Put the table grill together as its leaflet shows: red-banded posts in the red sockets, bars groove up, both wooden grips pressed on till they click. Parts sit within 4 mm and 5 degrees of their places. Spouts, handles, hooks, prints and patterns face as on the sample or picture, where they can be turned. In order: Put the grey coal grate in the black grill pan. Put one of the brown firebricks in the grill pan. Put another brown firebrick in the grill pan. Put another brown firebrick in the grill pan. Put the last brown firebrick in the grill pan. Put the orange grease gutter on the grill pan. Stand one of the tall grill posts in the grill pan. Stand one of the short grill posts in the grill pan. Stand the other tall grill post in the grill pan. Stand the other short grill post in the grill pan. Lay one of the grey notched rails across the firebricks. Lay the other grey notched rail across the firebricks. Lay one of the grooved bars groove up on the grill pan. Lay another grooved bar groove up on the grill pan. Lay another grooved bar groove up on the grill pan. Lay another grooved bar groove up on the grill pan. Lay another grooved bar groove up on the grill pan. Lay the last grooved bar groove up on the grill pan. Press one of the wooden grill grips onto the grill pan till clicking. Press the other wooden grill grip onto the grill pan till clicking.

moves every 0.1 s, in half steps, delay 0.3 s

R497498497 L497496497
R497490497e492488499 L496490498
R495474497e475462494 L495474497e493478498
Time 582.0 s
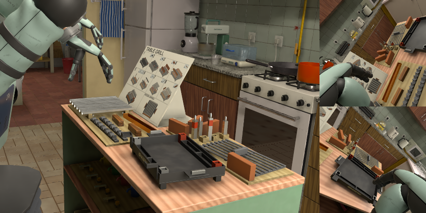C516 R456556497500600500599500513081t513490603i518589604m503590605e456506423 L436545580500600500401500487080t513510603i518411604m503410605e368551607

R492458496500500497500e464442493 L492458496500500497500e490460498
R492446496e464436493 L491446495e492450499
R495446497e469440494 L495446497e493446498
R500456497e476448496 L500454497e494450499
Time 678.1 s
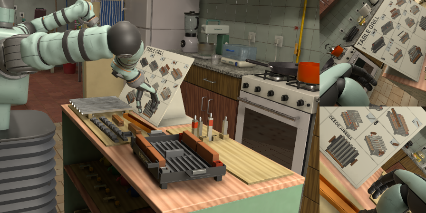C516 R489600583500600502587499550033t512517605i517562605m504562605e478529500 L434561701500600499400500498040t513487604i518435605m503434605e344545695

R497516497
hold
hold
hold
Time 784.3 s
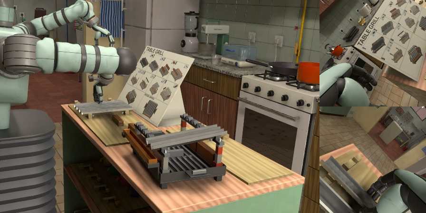C516 R438611640500600499455501589023t512522604i518557605m503557605e471552551 L434561701500600499400500498040t513487604i518435605m503434605e344545695

Rt501507498i500496499m500498500
Rt501512497i500493498m500496499
hold
Ri499494498
Rm500497499
R499494498
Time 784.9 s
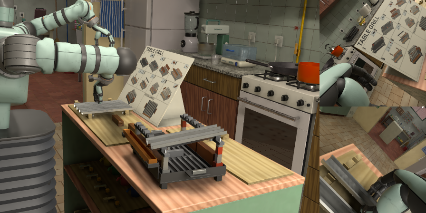C516 R438611640500600499455501589017t513525604i518554605m503555604e471552551 L434561701500600499400500498040t513487604i518435605m503434605e344545695

R499480498
R499464496t501511497i500493499
R503450488
R510442477
R523448456502500499500
R536462433e527470437
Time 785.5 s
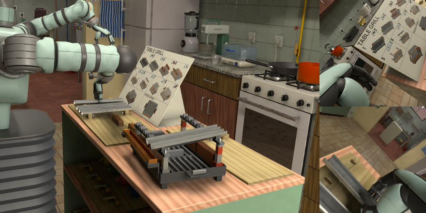C516 R438607640500600499455501589016t513526604i517555605m503555604e472550551 L434561701500600499400500498040t513487604i518435605m503434605e343545695

R543474417500502497500
R550480409
R553482406
R550482406500502500500
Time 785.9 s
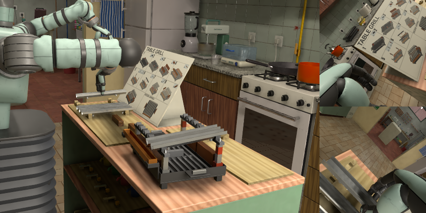C516 R443597631501600500455500589016t513526604i517555605m503555605e476543541 L434561701500600499400500498040t513487604i518435605m503434605e344545695

R550484406500502497500
R552484405
R552482405499502498500
R552484405
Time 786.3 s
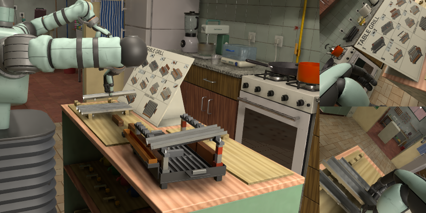C516 R454593611502600501456500590016t513526604i517555605m503555605e481540520 L434561701500600499400500498040t513487604i518435605m503434605e343545695

R552484405500502500500
R553484406502502499500
R551484407500502497500
R550484406499502498500
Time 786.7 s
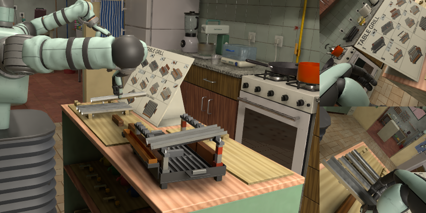C516 R466590591504600501457501590016t513526604i517555605m503555605e478538498 L434561701500600499400500498040t513487604i518435605m503434605e343545695

R552484405499502498500
R553484406500502497500
R553484406500502497500t500510497i500492497
R553484406
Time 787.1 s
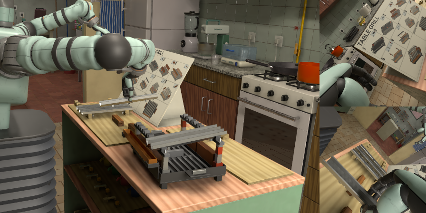C516 R477587571505600502459500591016t513526604i517555605m503555605e471535479 L434561701500600499400500498040t513487604i518435605m503434605e343545695

R553482406499502498500
R553482406500502497500
R550484406500502497500
R550484406
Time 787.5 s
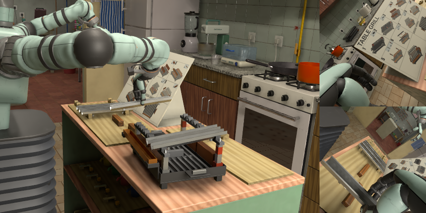C516 R489584551506600503460500592016t513526604i518554605m503555605e461532467 L434561700500600499400500498040t513487604i518435605m503434605e344545695

R553484406499502498500
R551484407500504497500
R550484406
R550486409
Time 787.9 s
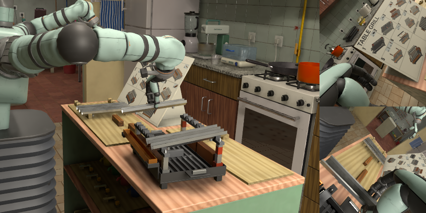C516 R500581531508600503461500592016t512526604i518554605m503555605e454529460 L434561700500600499400500498040t513487604i518435605m503434605e344545695

R544502421499502498500
R534520437
R518530462499502498500e512504508
R504528486e507502505
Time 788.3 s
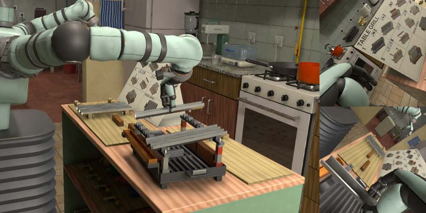C516 R511578511509600504463500593016t512526604i518554605m503555605e453529459 L434561700500600499400500498040t513487604i518435605m503434605e344545695

R499514498
hold
hold
hold
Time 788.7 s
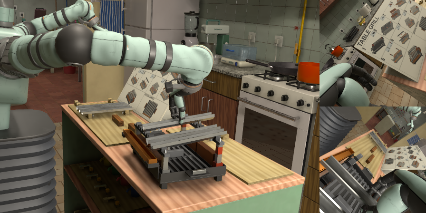C516 R516584502509599504464500593016t512526604i518554605m503555605e454530460 L435561700500600499400500498040t513487604i518435605m503434605e344545695

hold
hold
hold
R496496501
hold
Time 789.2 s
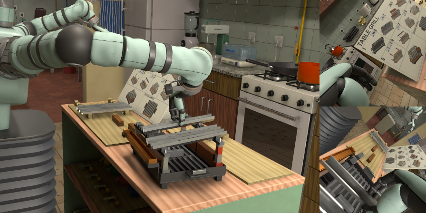C516 R516585502510599504464500593016t512526604i518554605m503555605e454530460 L434561700500600499400500498040t513487604i518435605m503434605e344545695

hold
hold
R499502498502502499500t501508498i500495499
R499508496503502497500t501506498i500496499
R499510496503502497500t501505499i500497500m501498500
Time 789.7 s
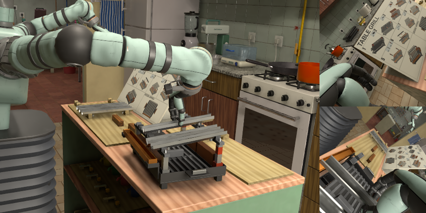C516 R516584502510599504464500593016t512526604i518554605m503555605e454530460 L434561700500600499400500498040t513487604i518435605m503434605e344545695

R497510497t501504499
R497510500i500497499m500499500
R496510501t500503499i500498499
R497504500t500501500i500499500m500499500
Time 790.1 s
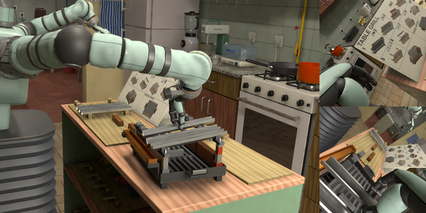C516 R516587502511599505465499594017t513525604i518555605m503555605e454530459 L434561700500600499400500498040t513487604i518435605m503434605e344545695

Rt500499500i500501500m500501500
Rt500499500i500501500
Rt500498500i500502500m500502500
hold
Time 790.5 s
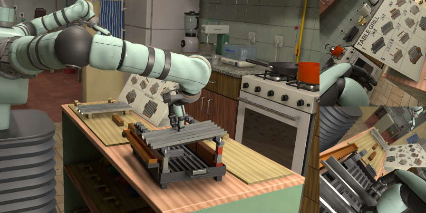C516 R516589502511599505465499594018t513524604i518555605m503556605e454531459 L434561700500600499400500498040t513487604i518435605m503434605e344545695

R497496500
R498482501t500499500i500501500
R495466504t500499500
R485452520t500499500
R473448540t500499500
R462468564500498503500t500499500
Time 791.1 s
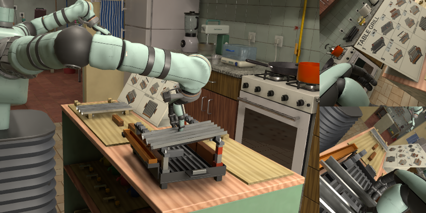C516 R516588502511599505465499594022t513522604i518557605m503558605e454531459 L434561700500600499400500498040t513487604i518435605m503434605e344545695

R451496580500496503500
R447508591500496503500
R447512591500498503500
R446512589500498503500
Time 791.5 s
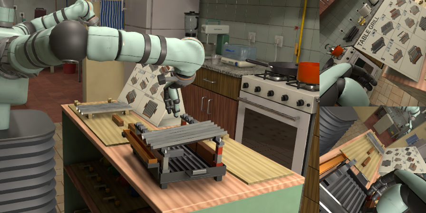C516 R511579510510599505465499594024t512522604i518558605m503558605e452528458 L434561700500600499400500498040t513487604i518435605m503434605e344545695

R445510591
R445510591501498502500
R446512589501496504500t500499500
R448512588e538510538
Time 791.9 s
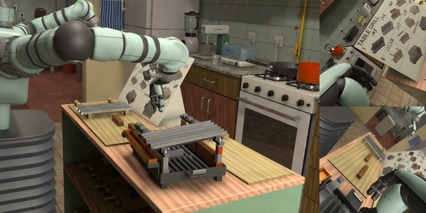C516 R500582530509600503463500593024t512521604i518558605m503558605e454529460 L434561700500600499400500498040t513487604i518435605m503434605e344545695

R446510589501498502500
R446510589500498503500
R446512589500496503500
R446510589
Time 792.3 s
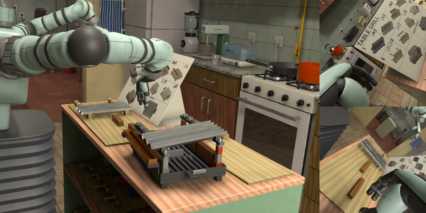C516 R489585550507600503461500592024t512521604i518558605m503558605e461531466 L434561700500600499400500498040t513487604i518435605m503434605e344545695

R448510588501498502500
R448512588500498503500
R448512588500498503500
R446510589501498502500
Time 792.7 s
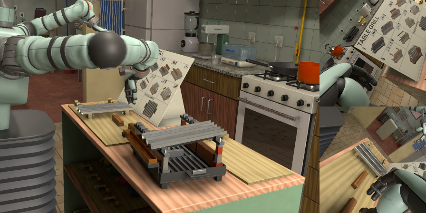C516 R477588570505600502459500591025t512520604i518558605m503558605e470534478 L434561701500600499400500498040t513487604i518435605m503434605e344545695

R448512588501498502500
R448512588500498503500
R448510588e510508602
R448512588501498502500e503508600
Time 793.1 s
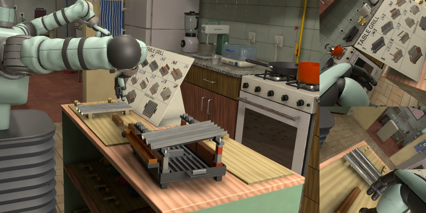C516 R466591590503600502458500591025t512520604i518558605m503558605e478537497 L434561701500600499400500498040t513487604i518435605m503434605e344545695

R449512587501496502500
R449512587
R450512584501498502500
R458526569
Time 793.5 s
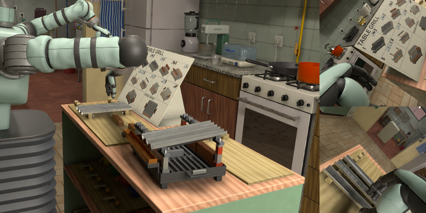C516 R454594610501600501456500590025t512520604i518558605m503558605e481539519 L434561701500600499400500498040t513487604i518435605m503434605e344545695

R470538549
R486538524500500500500
R497532505
R499516498
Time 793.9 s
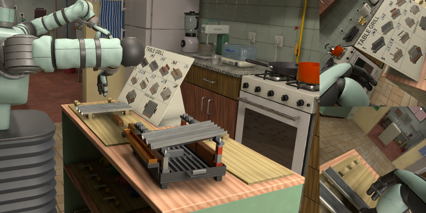C516 R444598628500600500454500589025t512520604i518558605m503558605e477543539 L434561701500600499400500498040t513487604i518435605m503434605e344545695

hold
R500498497
hold
hold
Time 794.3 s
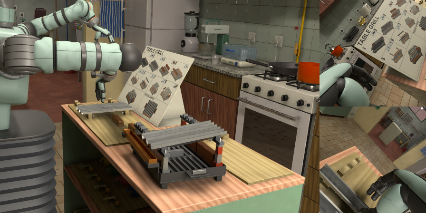C516 R442605632500600500454500589025t512520604i518558605m503558605e476548543 L434561701500600499400500498040t513487604i518435605m503434605e344545695

hold
R501496494
hold
R499498496
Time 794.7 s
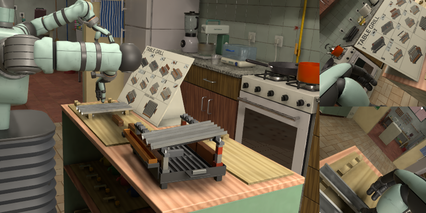C516 R442605632500600500454500589025t512520604i518558605m503558605e476548543 L434561701500600499400500498040t513487604i518435605m503434605e344545695

hold
hold
hold
R500508497
R500520497
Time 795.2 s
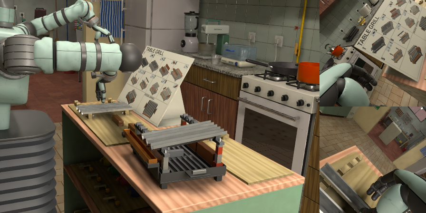C516 R442605631500600500454500589025t512520604i518558605m503558605e476548543 L434561701500600499400500498040t513487604i518435605m503434605e344545695

R500522497
R499518496
R497510497501500502500
R497502497
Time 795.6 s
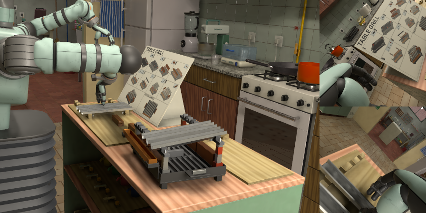C516 R442608631500600500454500589025t512520604i518558605m503558605e476549543 L434561701500600499400500498040t513487604i518435605m503434605e344545695

hold
Rt500502500i500498500m500498500
hold
Rt501507499i499495499m500497499
